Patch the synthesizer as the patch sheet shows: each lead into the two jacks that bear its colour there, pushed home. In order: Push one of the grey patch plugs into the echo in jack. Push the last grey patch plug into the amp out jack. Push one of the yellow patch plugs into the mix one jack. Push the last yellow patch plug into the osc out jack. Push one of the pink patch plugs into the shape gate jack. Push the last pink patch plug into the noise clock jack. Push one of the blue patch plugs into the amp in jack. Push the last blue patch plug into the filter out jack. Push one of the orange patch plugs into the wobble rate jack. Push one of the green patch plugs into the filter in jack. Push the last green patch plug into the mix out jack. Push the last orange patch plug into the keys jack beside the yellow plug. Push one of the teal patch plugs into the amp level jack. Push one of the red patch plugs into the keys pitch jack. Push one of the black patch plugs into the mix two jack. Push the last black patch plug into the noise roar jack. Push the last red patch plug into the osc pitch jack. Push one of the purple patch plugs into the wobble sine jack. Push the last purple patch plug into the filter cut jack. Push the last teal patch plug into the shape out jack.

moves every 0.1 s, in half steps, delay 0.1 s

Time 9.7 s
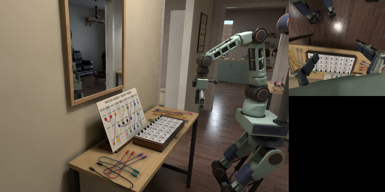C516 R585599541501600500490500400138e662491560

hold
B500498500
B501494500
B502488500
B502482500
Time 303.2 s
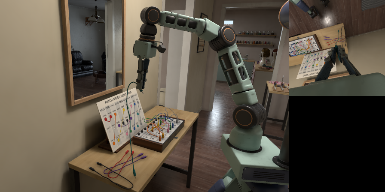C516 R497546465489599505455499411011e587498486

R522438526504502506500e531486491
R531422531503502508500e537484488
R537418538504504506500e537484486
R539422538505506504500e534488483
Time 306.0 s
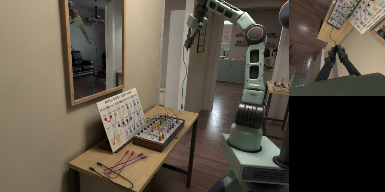C516 R570509586485587548405500470011e627496495

R525504613523510507500e509516531
R522506609521510506500e505518532
R521512609522510504500e506520534
R521516609522510504500e507522537
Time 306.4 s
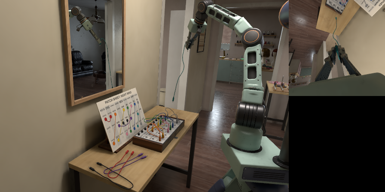C516 R575511610486578561403501478011e628500504

R519518606522508504500e507524537
R518520605522506504500
R516528605520506503500
R515534600516508504500
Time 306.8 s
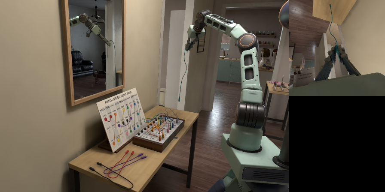C516 R580516633488568572401501483011e628506513

R515546594514508503500
R516554587512506502500
R514558574510504502500e505536538
R512562564506506500500e503538537
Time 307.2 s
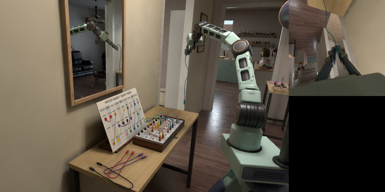C516 R583528652491562578401500488011e627514523

R510560553502506501500e493536534
R508560541496506500500
R509560533494506500500
R509562527494504500500
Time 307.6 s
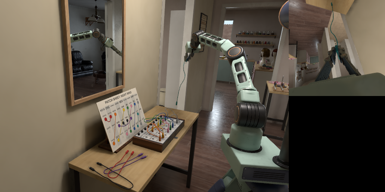C516 R586541662494564577400500493011e624522531

R508554518494504500500
R506544511494504500500
R501536503494502500500
R501532496492502499500
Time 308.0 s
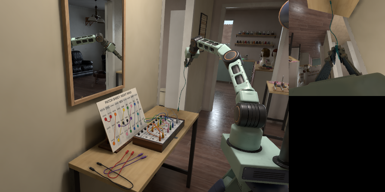C516 R587552664496567574400500495011e622527534

R501516496
R499504497
hold
hold
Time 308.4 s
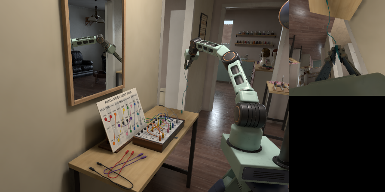C516 R587554664497569572400500496011e622527535

hold
hold
hold
hold
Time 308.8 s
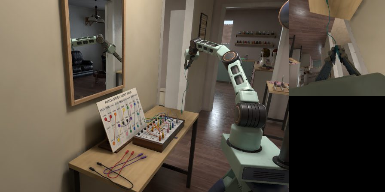C516 R587554664497569572400500496011e622527535

hold
R500502500
R501510498496500500500
R500520494494502500500
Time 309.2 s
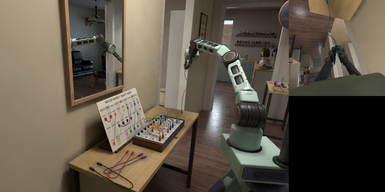C516 R587554664497570571400500496011e622528535

R498532489489502500500
R498544484487504499500
R493560478485506501500
R489572472483506500500e503512508
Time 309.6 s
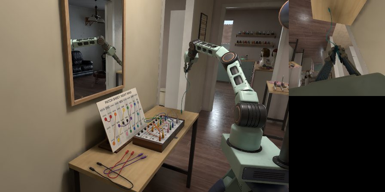C516 R586564660499576565400500499011e621529536

R484584464481508499500e508514507
R478594457483508500500
R472596451489508500500
R468592445493510502500
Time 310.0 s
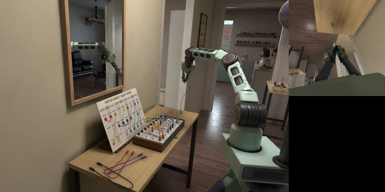C516 R582583652503582557400500505011e624529536

R465588441497510501500
R462582438500510500500e498478484
R458576430504510500500e489476483
R458570426504512500500
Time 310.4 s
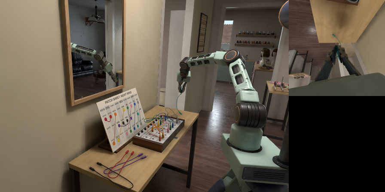C516 R574602638507582557401500512011e623524532

R455564423504512500500
R452560419506512500500
R451556415507512498500e456484487
R452552413507514498500e452492490
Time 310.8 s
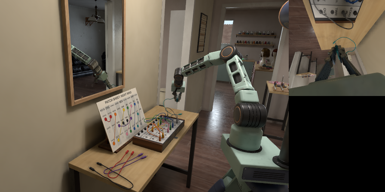C516 R564615620513578561402500521011e614519528

R452548413510516497500e441498492
R449546414511518498500e433506496
R459546429511516498500e438518504
R469550445510514497500
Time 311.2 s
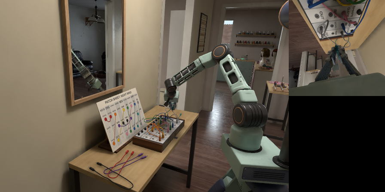C516 R554625602522573565405499532011e601520527

R482552468504508500500
R492552486502504501500
R499542497
R498526499
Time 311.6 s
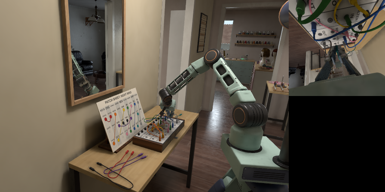C516 R552636598525570566407499536011e594526530

R500514500
R500504500
hold
hold
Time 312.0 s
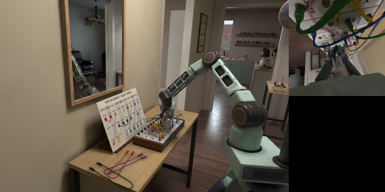C516 R551637598525571566407499536011e594527530

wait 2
R505502504
R510504506499500497500
R509506505
R501506503
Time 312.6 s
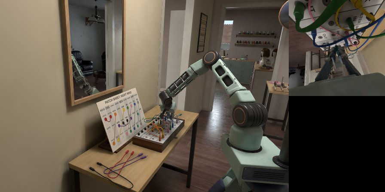C516 R553638599525571566407500536011e594527531

R500508500
R500512500
R500516500e499514508
R500516500e500516511
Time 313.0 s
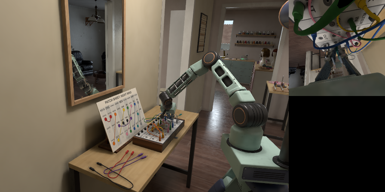C516 R553640599526571566407500536011e594529532

R500512500
R501506498500500500500
hold
hold
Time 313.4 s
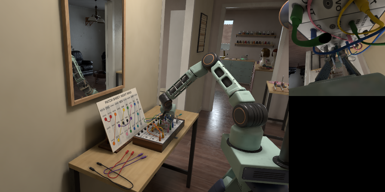C516 R553641599526570567407500536011e594530533

R500512500
R498520499
R499524497
R501528498
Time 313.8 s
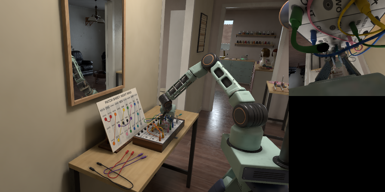C516 R553642599526570567407500536011e592531533

R500526500
hold
hold
hold
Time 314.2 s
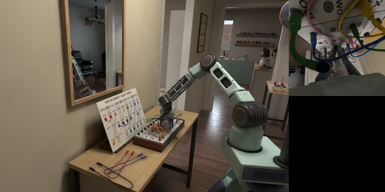C516 R553643599526569568407500536011e592532533

R501508498497500501500
R500498500500500500500
R500496500
hold
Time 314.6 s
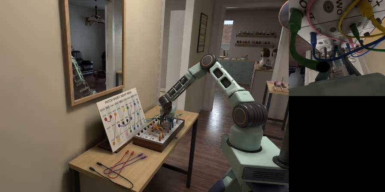C516 R553643599526569568407500536011e592531533

hold
R500496500500500500510
R500496500500500500508
hold
hold
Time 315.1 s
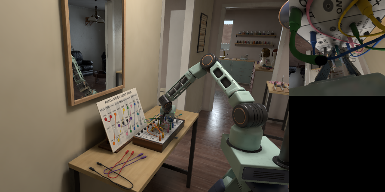C516 R553643599526569567407500536019e592531533

hold
hold
R506478513500500500511
R510458525
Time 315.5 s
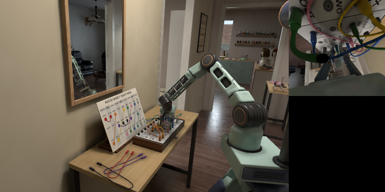C516 R553643599526569567407500536019e593530532

R507466520
hold
hold
hold
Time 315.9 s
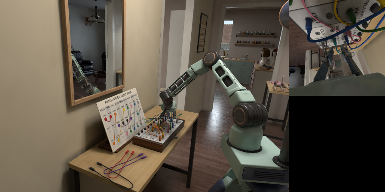C516 R554637603526569567407500536030e595528531

hold
hold
hold
R502484501500500500494
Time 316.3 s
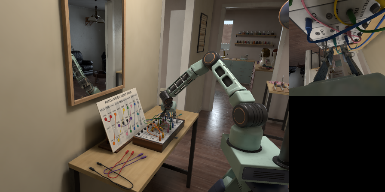C516 R554637603526569567407500536030e594528531

R500462500e514480491
R501438498500498500500e522466481
R501426498498496499500e527456470
R500430496494488500500e532452467
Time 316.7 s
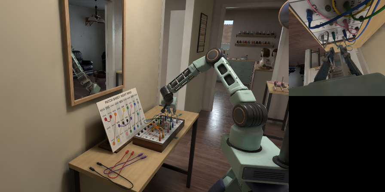C516 R554625602525569568406500535024e599521527

R497446492489478500500e540456468
R500468489487472499500e547462473
R501484487485468501500
R499488487483466500500
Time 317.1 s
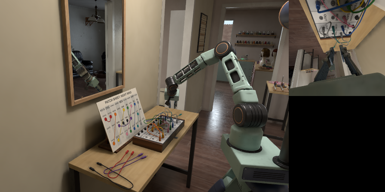C516 R554617600512576564401502515024e608512521

R499486487483464500500
R499486487483464500500
R499486487483466500500
R497488486483466500500e554500499
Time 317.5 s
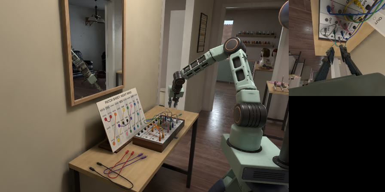C516 R554614597496583555401503489024e618508517

R498488484483464500500e558508505
R498488482484464498500e555512508
R495486481484464496500e548518514
R490488475485464494500e542522518
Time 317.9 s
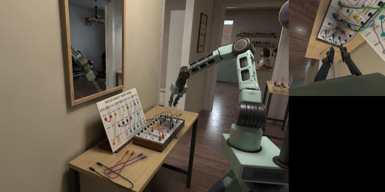C516 R553611593484589542407501462024e630511519

R489490472486464492500
R486488469484466492500
R487490467485466490500
R483494466486464491500
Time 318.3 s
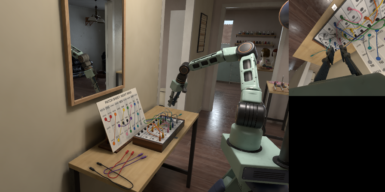C516 R550608586481594527420501439024e635516523

R480496462489464489500
R476498461489464489500
R475500460488466487500e484524526
R475502458489466485500e475524525
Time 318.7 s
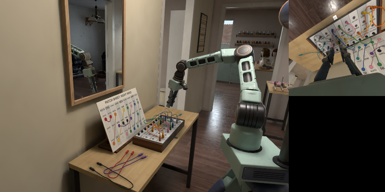C516 R545608578483598514440501420024e633520528

R472502457491466486500
R468500456492466486500
R468502454492464486500
R467502453493464485500
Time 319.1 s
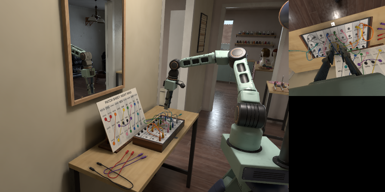C516 R539608568492600504463501407024e625523531

R465502452495466485500
R461502451498466484500e446514512
R461502451498466484500
R457502449498466484500
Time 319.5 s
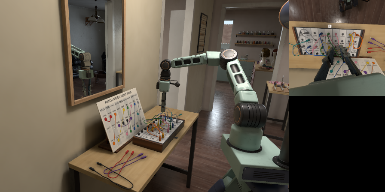C516 R531608557503600500489501401024e613526533

R457504445498466484500
R457504445499464485500
R455504444502464484500
R454504442504466484500e427512489
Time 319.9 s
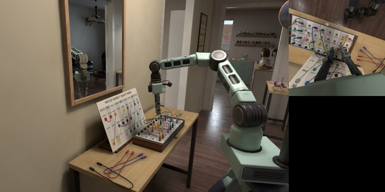C516 R522609545515599503515500401024e598527532

R453506439504466484500e427516485
R453506439504464484500e425514478
R453508439506464485500e425512473
R452510436508464486500e426514470
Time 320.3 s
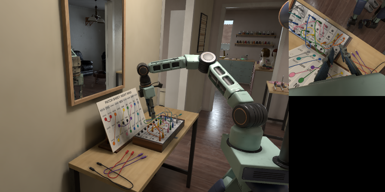C516 R512610532525596511541500409024e581530527

R452516435508464486500e426518465
R453522437509466488500e428520464
R453528437509466488500
R453536437511466489500
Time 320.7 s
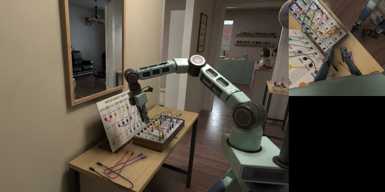C516 R501615518530592525564500423024e565535519

R455542440511466489500
R455546440511464489500
R458552441512464490500e439540453
R459556444514464492500
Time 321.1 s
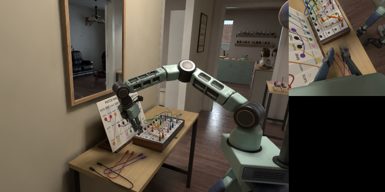C516 R492625505529587541582499442024e550542508

R459558446513464494500
R462558449513468494500
R469556458510474495500
R479546471507482498500
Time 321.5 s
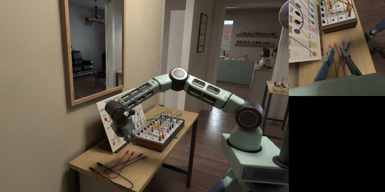C516 R484638494522581555593499463024e540550496

R489532485504490500500e486524486
R496516494
hold
R500500500
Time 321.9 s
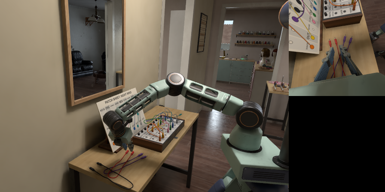C516 R482642492520579557595500467024e538554494

hold
R501502503500498500500
R505508510507498498500
R507516522514498497500
R509528533522498493500
